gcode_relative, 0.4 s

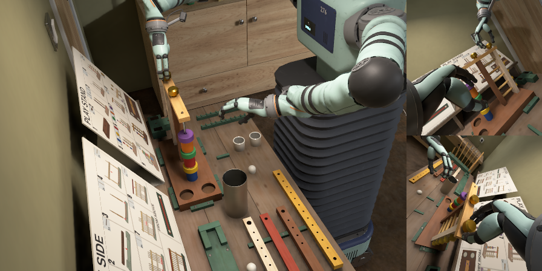R 548 -54 307, 0 -1 -100, 31 95 -1, 33, tips 13 17 105, 18 62 106, 3 62 106. L 410 130 220, 43 -44 -79, -81 22 -55, 46, tips 13 -10 104, 18 -69 105, 3 -69 105. Base. Camera 691 941 882, -18 -75 -64, -95 30 -9

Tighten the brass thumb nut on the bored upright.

T1 G91 G1 X1.0 Y1.1 Z-0.6 A0.3 B-0.4 C29.3 S33.0
T2 G91 G1 X0.3 Y0.8 Z-0.2 A0.0 B0.0 C0.0 S46.5
